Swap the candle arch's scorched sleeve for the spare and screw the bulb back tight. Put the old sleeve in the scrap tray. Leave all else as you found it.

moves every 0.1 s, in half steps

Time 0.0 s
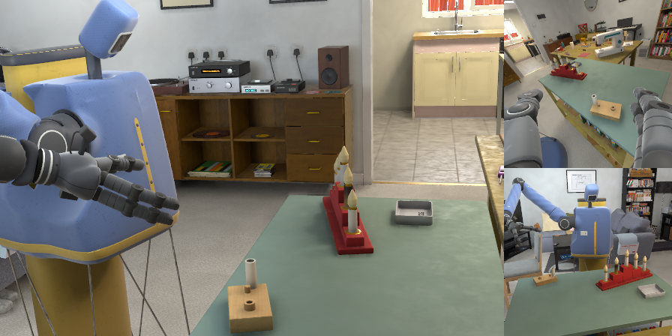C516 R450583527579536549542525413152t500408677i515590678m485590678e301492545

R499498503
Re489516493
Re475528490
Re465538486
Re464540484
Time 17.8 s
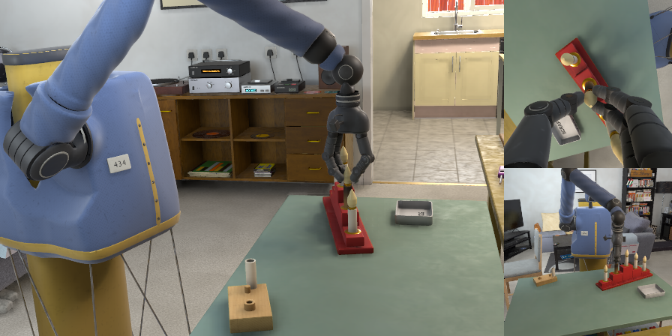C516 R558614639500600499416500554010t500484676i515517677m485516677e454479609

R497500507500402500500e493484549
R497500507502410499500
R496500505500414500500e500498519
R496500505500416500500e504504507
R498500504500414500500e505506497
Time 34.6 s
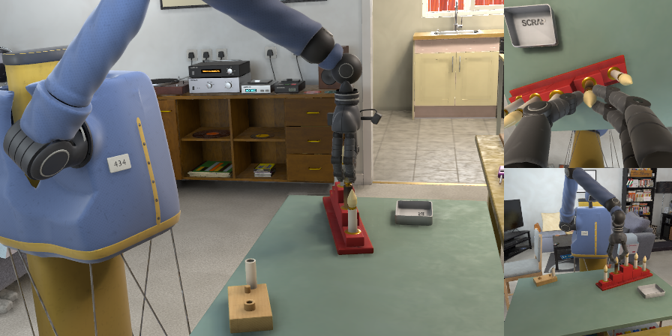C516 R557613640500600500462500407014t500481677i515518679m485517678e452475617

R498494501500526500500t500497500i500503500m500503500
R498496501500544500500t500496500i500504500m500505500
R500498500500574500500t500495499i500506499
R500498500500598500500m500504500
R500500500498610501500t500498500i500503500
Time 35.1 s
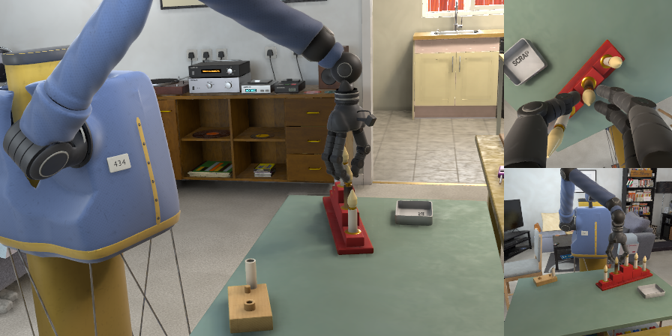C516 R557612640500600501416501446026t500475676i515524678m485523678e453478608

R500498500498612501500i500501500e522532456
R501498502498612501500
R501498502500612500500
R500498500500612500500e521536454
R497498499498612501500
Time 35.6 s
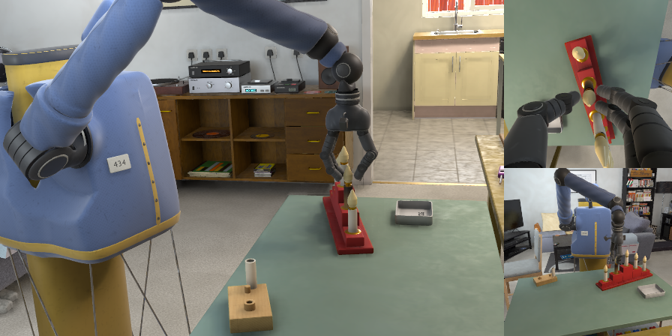C516 R558613639500600500410500543027t500475677i515524678m485524678e458486595

R498498501498614501500
R498498501500612500500e522540460
R498498501500610500500
R497498502498608501500
R497500502498606501500e523540472
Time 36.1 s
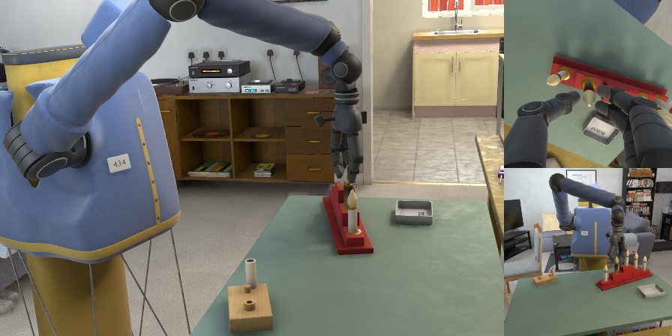C516 R557613639500600500489500599027t500475677i515524678m485524678e463496584

R497500502500606500500
R497498502500606500500e516536473
R497498502500604500500
R498498504498602501500
R498498504500602500500e517536482
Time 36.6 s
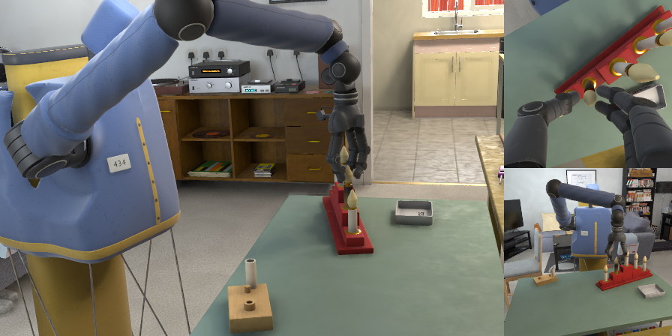C516 R557613639500600500574500567027t500475677i515524678m485524678e466505577

R498498504500602500500
R498498504500602500500
R499498506500602500500e518534487
R499498506500602500500
R499498506500596500500e514528492
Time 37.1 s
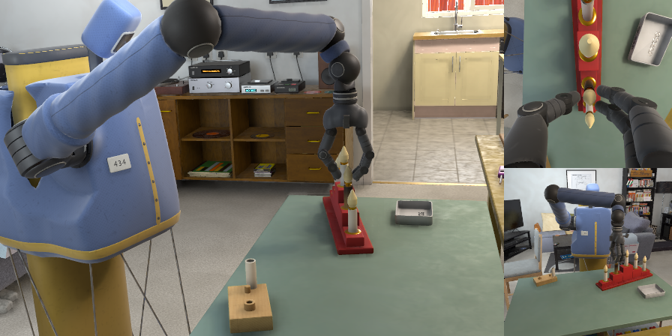C516 R556612639501600500598499481027t500475677i515524678m485524678e470513573

R499500503500560500500
R499498503500522500500
hold
hold
R499500503500496500500t500505500i500496500m500496500e500494507
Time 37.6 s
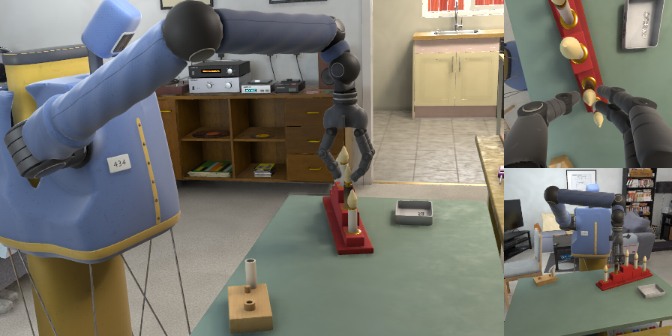C516 R556613639500600500593500464027t500475677i515524678m485524678e471515572

R499502503500492500500i500489500m500490500e497486511
R499500503500488500500t500505500m500490500e496482512
R499500503500484500500t500505500i500495500m500495500
R498500501500474500500t500505500i500501500m500500499
R498500501500460500500t500503499i500497499m500498499
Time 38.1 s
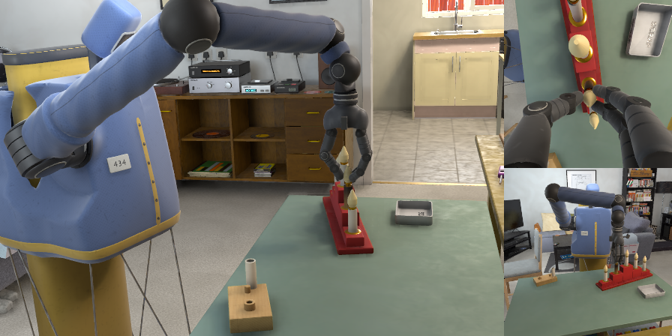C516 R556613639500600500598500480014t500481677i515518679m485517678e469511574

R500500500500434500500t500505497i500493497m500495498
R500500500500412500500t500507497i500490497m500492498
R500498500500400500500t500508497
R500498500500398500500e489470521
R500498500499396498500i500493497
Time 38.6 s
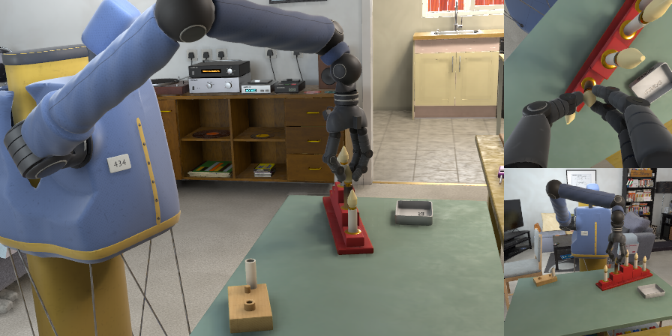C516 R557613639500600500581500559012t500482676i515516678m485515678e467506577

R500498500499394498500
R501498502500394500500e489468531
R501498502498394501500
R501498502500394500500
R502498503500396500500e490468532
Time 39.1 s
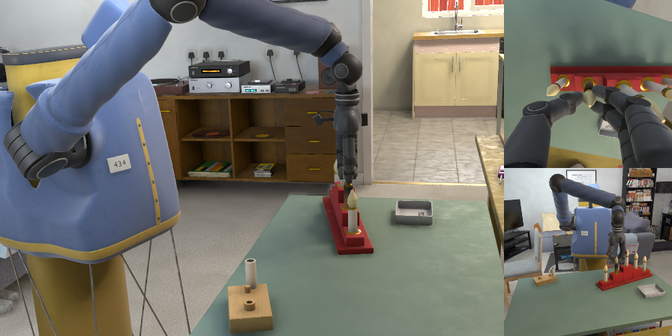C516 R557613639500600500498500600011t500482676i515516678m485515678e463497584

R502498503500394500500
R500498504499392498500e488466541
R502498503500390500500
R500498504500390500500e487468543
R500498504500390500500
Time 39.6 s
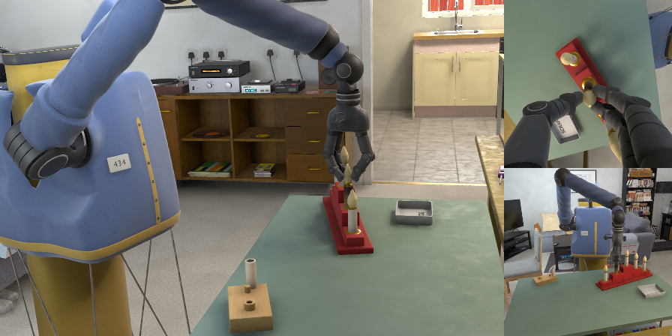C516 R558613639500600500416500554012t500482676i515516678m485515678e459487595

R500498504502390499500e485470545
R499500506502388499500
R499498506499390498500
R498498504499390498500
R498498504500390500500e488478552
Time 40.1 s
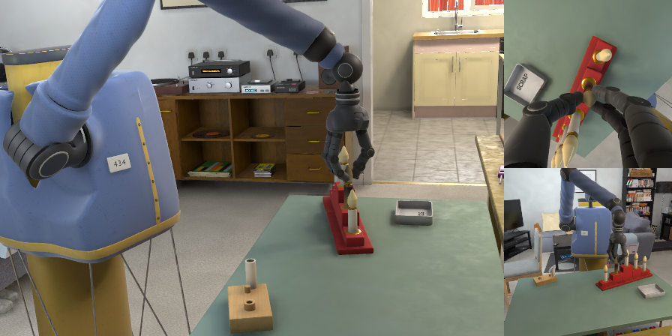C516 R558613640500600500410500457011t500482676i515516678m485515678e454479608

R498496504500394500500
R498494504500404500500
R497494502502414499500
R498496504502442499500e499498513
R497498502500476500500
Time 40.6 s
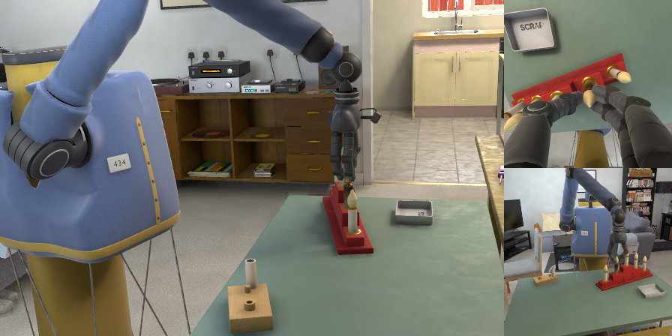C516 R557612640500600500460500408011t500482676i515516678m485515678e451475619

hold
R499496503500500500500
hold
hold
Re506506487
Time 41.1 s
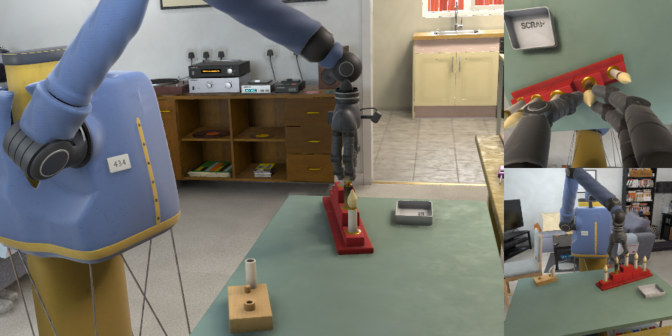C516 R557612640500600500460500408011t500482676i515516677m485515678e451475619

R498496501
R498492501e506508480
R499492503e506508480
hold
hold
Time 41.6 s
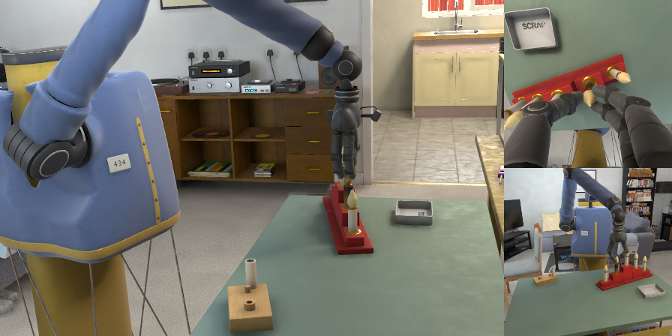C516 R557611640500600500460500408011t500482676i515516677m485515678e452475615

hold
R498486501e499502491
R496474498501500497500e493498481
R489468486499500491500e478490457
R477468470500500486500e464486428
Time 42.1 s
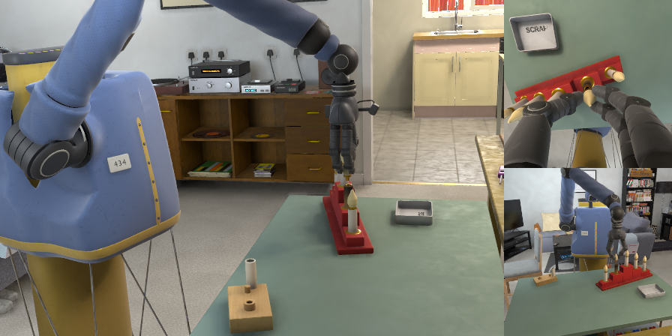C516 R556607638504600500460501408011t500482676i515516677m485515678e449474611

R464478447501500478500i500494499e445484405
R453488428497500473500e428478403
R445496416496500472500e420476413
R443498416496500474500
R443504413495500480500e429500401
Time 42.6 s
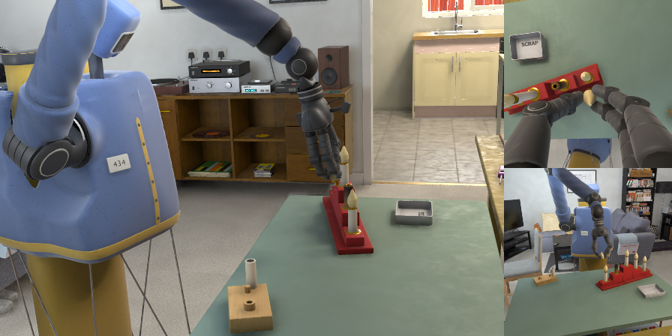C516 R544605618527596498461509408011t500482676i515516678m485515678e429468588

R445508412492502484500e442530369
R446512409494502490500e453552353
R446510409492502495500e456562358
R445510412493500500500e457550393
R446512413492500503500e452538419
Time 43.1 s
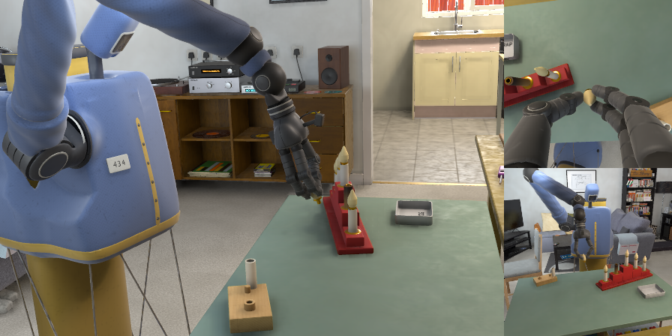C516 R530608593534594493462507408011t500482676i515516678m485515678e415479554

R446512413492502503500e451540422
R448514412493502504500e451540429
R448514410493502504500e451548425
R448514412493502504500e448548428
R446516413494502506500e449550433
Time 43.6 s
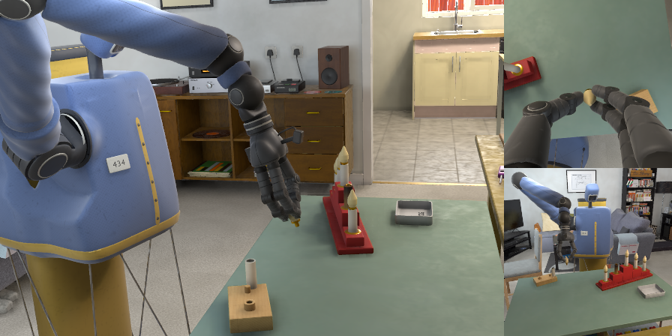C516 R516612568531594488460501408011t500482676i515516678m485515678e400490534

R448518412495502508500e450556435
R449518411497502511500e455552443
R449520411501500516500e461560442
R449522411504500521500e471558450
R452528412509502525500e479546463
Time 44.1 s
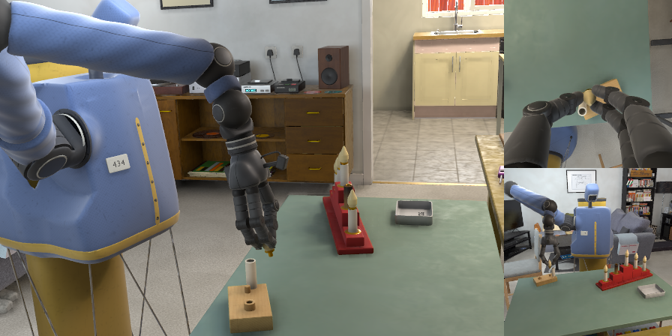C516 R502619544518598489460497408011t500482676i515516678m485515678e388504519

R457530420510502524500e491530478
R461532430512500523500e501526483
R471536450511500521500e513524487
R482540467510500515500e522524491
R493532485505500508500
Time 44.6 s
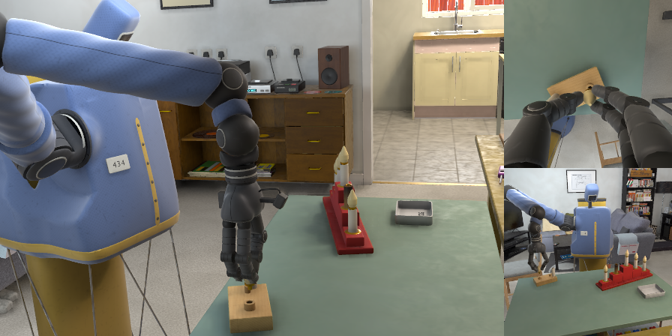C516 R494629530501600500460500408011t500482676i515516678m485515678e388511514

R498522497500500504500
R499508503
R500500504
hold
hold
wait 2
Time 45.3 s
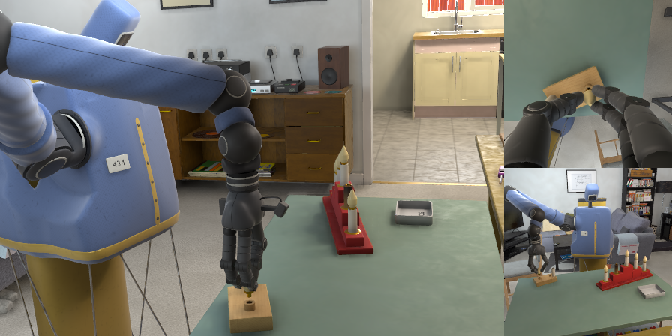C516 R494631530500600500460500408011t500482676i515516678m485515678e390512514

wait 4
R499502503
R499506503
R499508503
R499508503
R500510504
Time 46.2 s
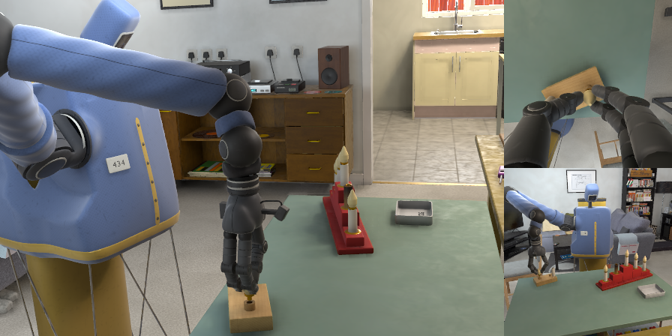C516 R494633530500600500460500408011t500482676i515516678m485515678e390513513

R500510504
R499508503
R498508501
R499508503
R499506503
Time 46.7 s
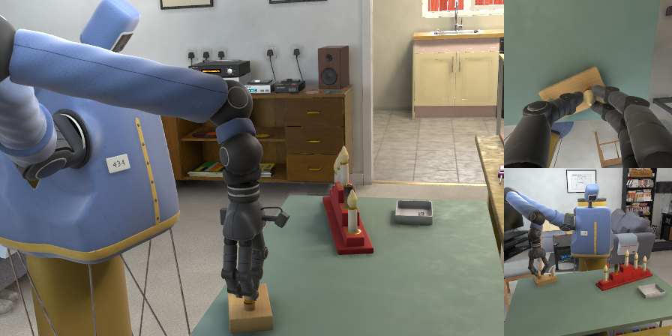C516 R494636530500600500460500408011t500482676i515516678m485515678e391514513

hold
R499498503
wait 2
Rt500505498i500496499m500496499
R499496503t500501500i500499500m500499500
Rt500499500i500501500m500501500
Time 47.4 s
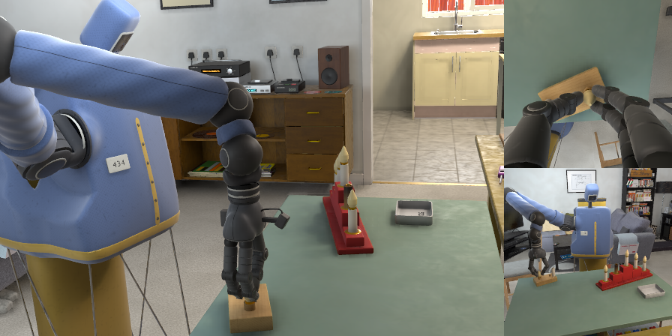C516 R494637530500600500460500408012t500481676i515516678m485515678e391515512

Rt500497500i500503500m500503500
Rt500496500i500504500m500504500
Rt500494500i500508500m500508500
Rt500487500i500515500m500516500
Rt500489500i500512500m500513500
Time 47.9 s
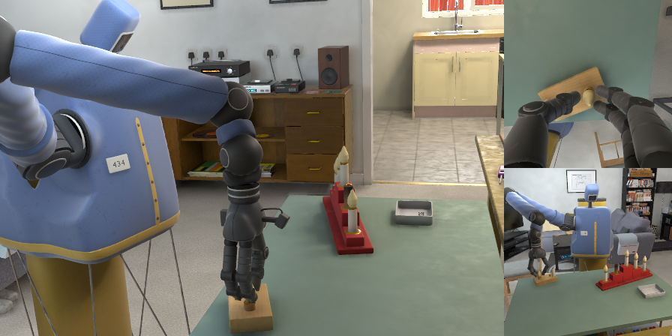C516 R494637530500600500460500408027t500474677i515524678m485523678e391515513

Rt500493500
hold
R499492503t500501500i500499500m500499500
R499480503
R499466503
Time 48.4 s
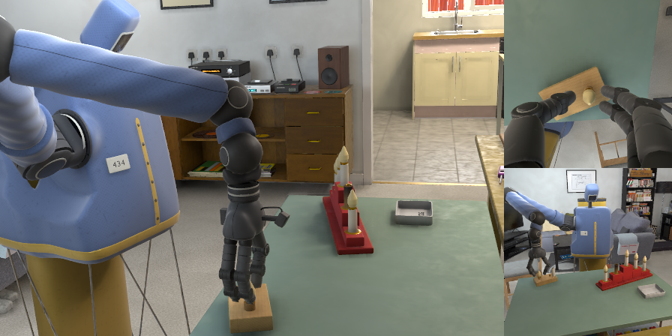C516 R494635530500600500460500408041t500467677i515531678m485531678e391514513

R501452506498502497500t500501500
R509446518496504493500
R519448542492506486500e490476514
R532454567487508480500e498474515
R544460586486510473500e507478515
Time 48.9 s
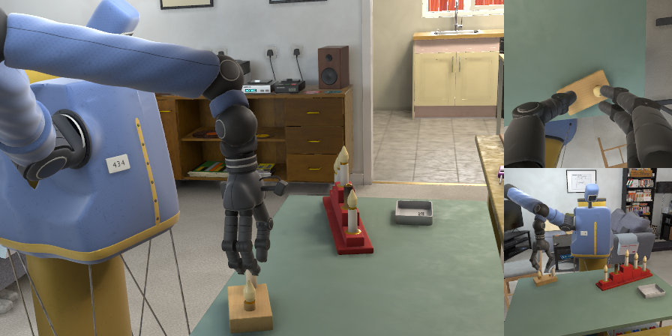C516 R498623537509599494456498410039t500468677i515530678m485530678e388508516

R549464594488510472500e517482515
R551470598493510474500e528486518
R551472598498510478500e539486521
R553474597504510483500e547486523
R553476597506508487500
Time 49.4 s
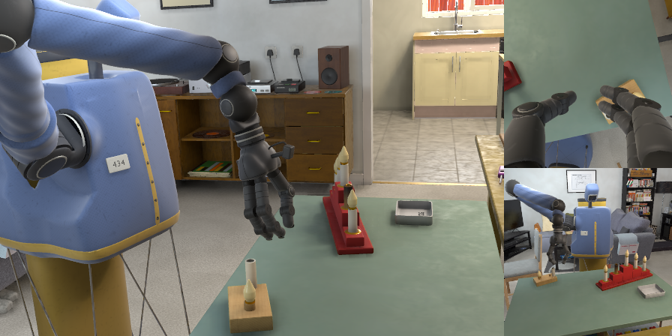C516 R512616562528595486448503415039t500468677i515530678m485530678e397501523

R554478598506508491500
R554478598508510495500e566490534
R556478597511510495500e564490538
R555478595511508495500e563492536
R553480597510508496500e565496537
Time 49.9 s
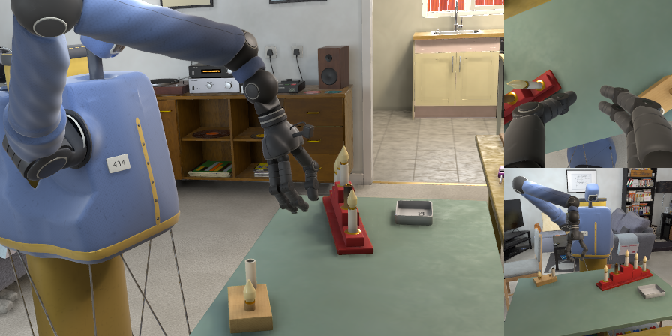C516 R527610587532594491441512420039t500468677i515530678m485530678e415497534

R554482598510510496500e568498540
R557482599511510498500e569500547
R556482597511508503500e571500550
R556486597511510507500e579502559
R559488598510510513500e586504569
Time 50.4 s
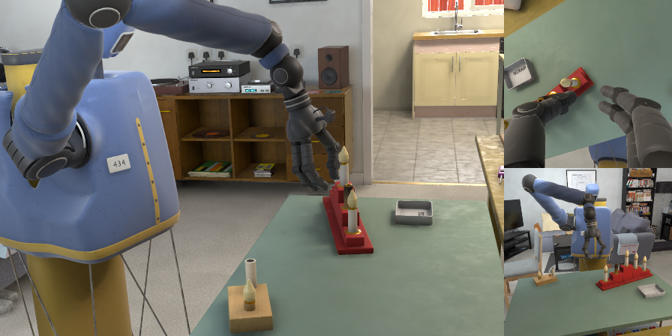C516 R541607612530595496434518427039t500468677i515530678m485530678e434495548

R560492599508510521500e595508584
R558496596507510526500e598512597
R553504589505510527500e597516602
R545512576503508527500
R532522555502506522500
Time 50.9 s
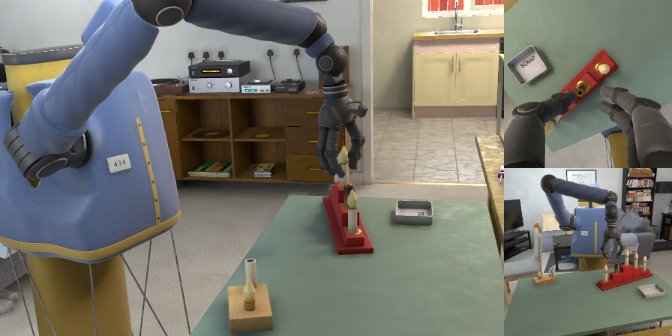C516 R555607636507600500425505435039t500468677i515530678m485530678e459498574

R521528534501506516500
R508526514
R501518506
R497508499
hold
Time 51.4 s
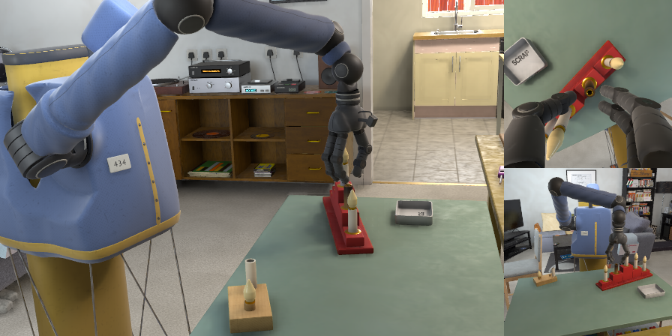C516 R558613640500600500423500437039t500468677i515530678m485530678e466502581

hold
R499498503
hold
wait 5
R498504501t500505500i500494500m500495500
R498512501
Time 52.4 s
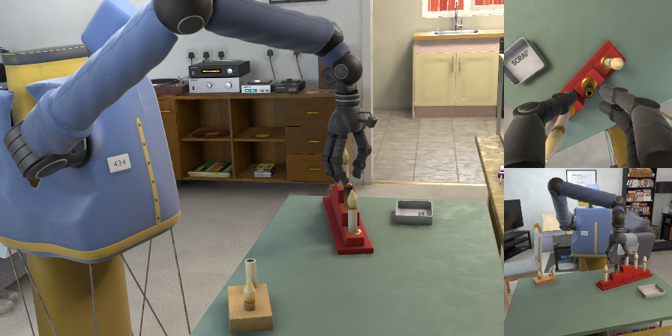C516 R558614640500600500423500437035t500471677i515528679m485528678e466502580

R497520502t500505500i500494500m500495500
R498524504t500505500i500494500m500495500
R499526503t500505500i500494500m500495500
R499526503t500505500i500494500m500495500
R498522501t500505500i500494500m500495500
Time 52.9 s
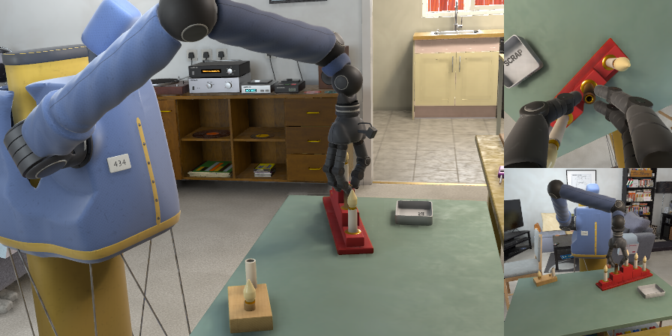C516 R558621640500600500423500437020t500478677i515519679m485521678e468506579

R498516501t500505500i500494500m500495500
R499510503t500505500i500494500m500495500
R498508504t500500499i500494500m500495500
Rt500499500i500499500m500495500
Rt500505498i500496498m500498499
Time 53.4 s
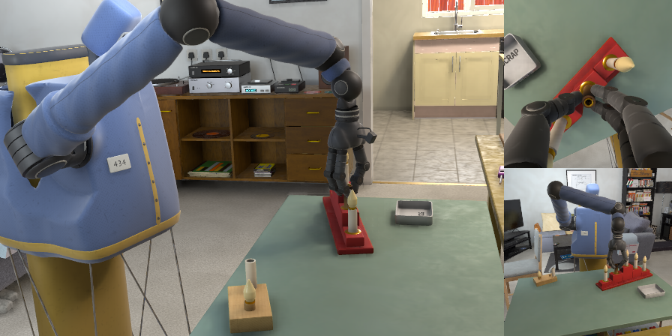C516 R557623640500600500423500437013t500479677i515514679m485515678e469508578

R499496503t500513495i500492496m500495497
R499494503t500520492i500486494m500490495
R499490503t500518493
R499486503t500518493i500486494m500489496
Ri500485493m500488495
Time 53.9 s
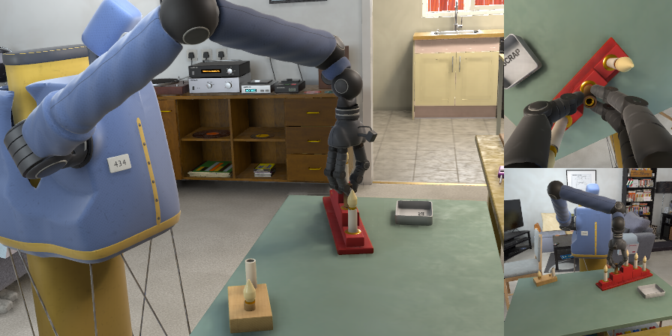C516 R558622640500600500423500437008t500483676i515514678m485514677e469507578

hold
hold
R498492501500522500500
R498488501500548500500
R500486500500572500500e508520490
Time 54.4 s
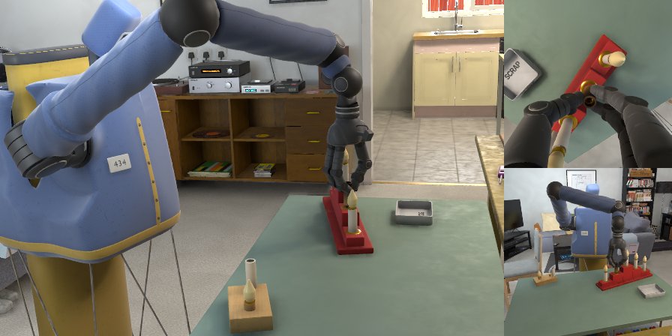C516 R558621640500600500410500456008t500483676i515513678m485514677e469508577

R500484500498588501500e511522491
R500484500498596501500e511526488
R498484501500596500500e510526486
R497484499500594500500e501504497
R497482499500592500500e498494504
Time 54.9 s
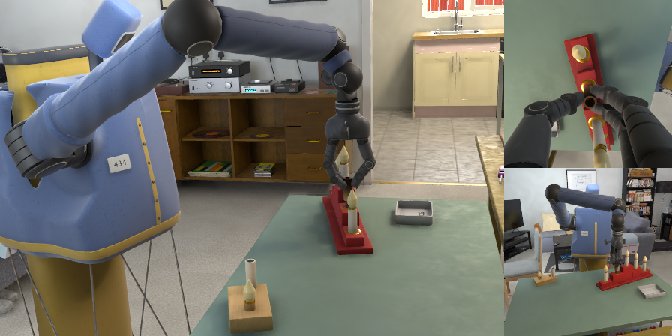C516 R558618639500600500408500538008t500483676i515513678m485514677e470513574

R498482501498592501500e503504501
R498484501500590500500e500496504
R498486501500580500500e491478512
R496486500500564500500e494484509
R497488502500522500500e499494506
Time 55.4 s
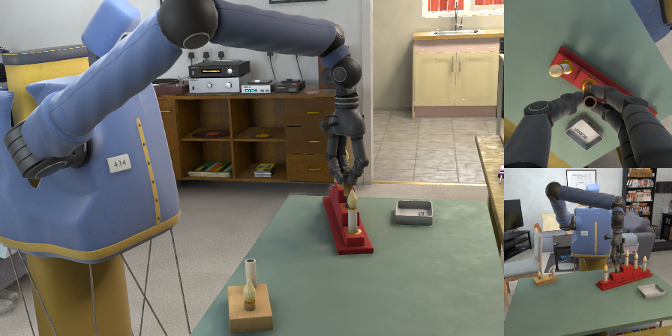C516 R557615639500600500452500588008t500483676i515513678m485514677e468509575

R501488502500476500500e499490510
R502486503500440500500e494478518
R500484504500420500500e490472522
R499484506500412500500e490468525
R499482506500412500500e488468526
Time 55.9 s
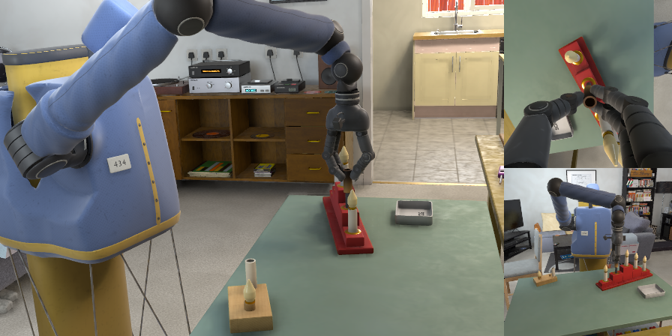C516 R557612639500600500411500545008t500483676i515513678m485514677e466503580

R500482504500414500500e488468526
R499484503500414500500e486470527
R499484503500414500500e486468527
R498484504500414500500e485468528
R498484504500422500500e486472527
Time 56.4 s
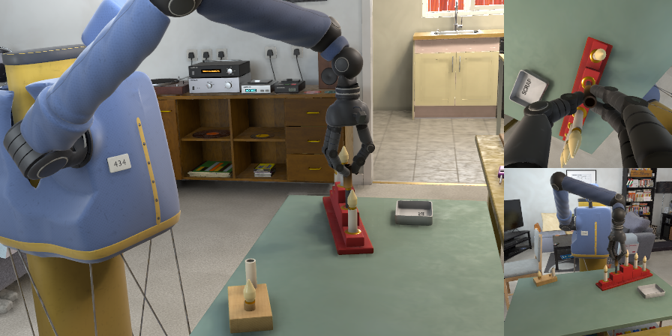C516 R557609639500600500405500469008t500483676i515513678m485514677e462494587

R498488504500434500500e489478521
R499492503502460499500e494488513
R499496503502484499500e500498504
hold
hold
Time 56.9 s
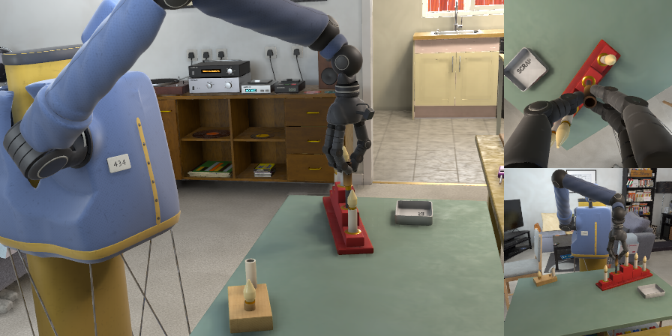C516 R558608640500600500415500447008t500483676i515513678m485514677e459490590

R499488503
R499476503499500498500
R497460502500500488500
R495450503499500479500
R494442501500502474500t500515493i500488495m500490496
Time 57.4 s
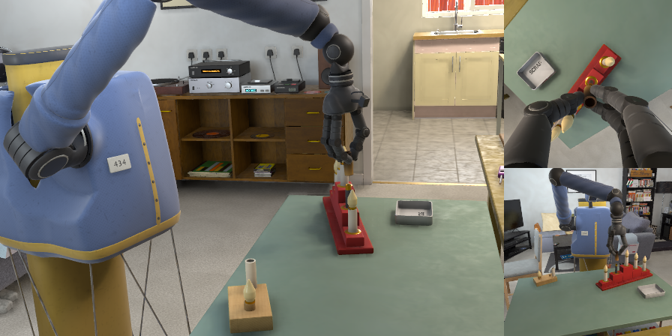C516 R557600640510600500416508447008t500483676i515513678m485514677e454486587

R494438501501500471500t500512495i500490497m500492497
R496438500501500471500
R497446502503500475500
R498456504502500480500i500489496
R498466504500500486500
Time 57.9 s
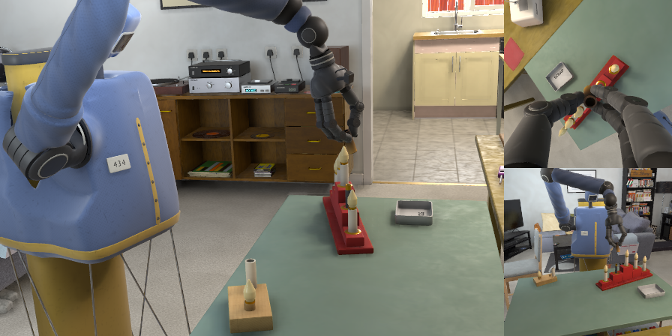C516 R557586639532595501420527447008t500483676i515514679m485515677e441480577

R499476506500500488500
R499484503500500493500
hold
hold
hold
B500500501
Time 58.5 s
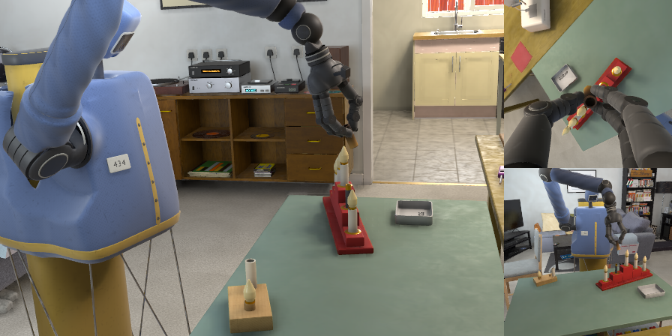C516 R557584639535593501421531447008t500483676i515514679m485515677e438479575

B500500511
B500500528
B500500545
B500500555
B500500556
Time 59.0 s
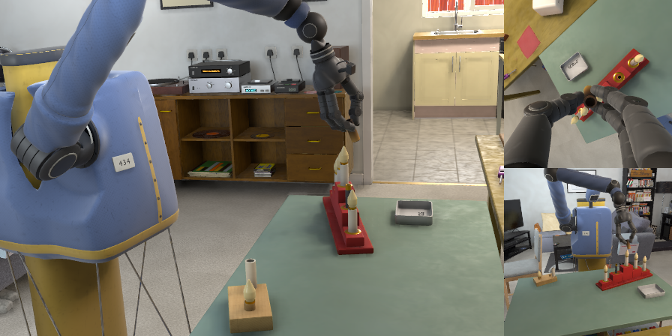C516 R562584660535594506427531438008t500483676i515514679m485515677e451479583

B500500547
B500500531
hold
hold
hold
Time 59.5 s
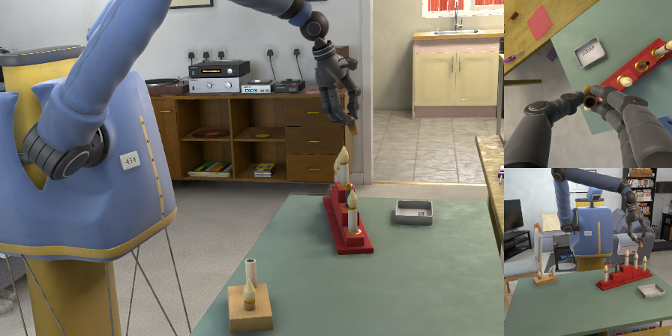C516 R564583677534594509434531432008t500483676i515514679m485515677e461479590

hold
hold
R508506502498500501500
R520514497498498504500
R541532493497498507500
